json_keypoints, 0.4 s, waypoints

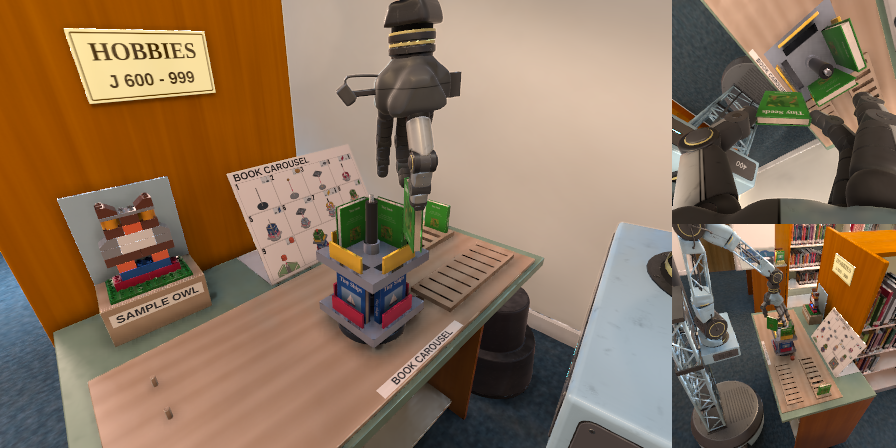R 427 15 329, -4 -3 -100, 68 -74 0, 70, tips 0 -48 176, 30 98 176, 0 45 178, -30 98 176. Camera 182 450 499, 62 -66 -43, -74 -67 -5
{"arm": {"points": [431.2, 18.9, 448.6, 396.7, 48.3, 328.8, 457.2, -17.6, 328.6], "thumb": [0.0, -48.2, 175.5], "index": [30.3, 97.8, 175.6], "middle": [0.0, 44.6, 177.7], "ring": [-30.3, 98.0, 175.6]}}

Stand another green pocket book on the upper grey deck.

{"arm": {"points": [499.6, 58.8, 452.1, 460.9, 68.8, 332.9, 533.8, 50.3, 331.4], "thumb": [0.0, -27.0, 171.8], "index": [30.3, 97.7, 175.7], "middle": [0.0, 13.6, 170.8], "ring": [-30.3, 97.9, 175.7]}}
